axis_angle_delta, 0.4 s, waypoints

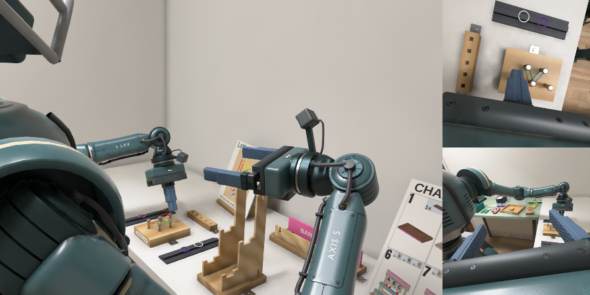R 391 -98 340, -32 95 -7, 94 32 9, 110. L 517 320 75, -1 -41 -91, -100 -1 1, 0. Base. Camera -9 -586 530, 59 77 -25, 80 -60 3

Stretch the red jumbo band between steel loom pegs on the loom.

right position: 0.0 0.0 0.0
left position: -2.5 0.3 -0.5; rotation: -0.59 -0.73 0.34 0.3
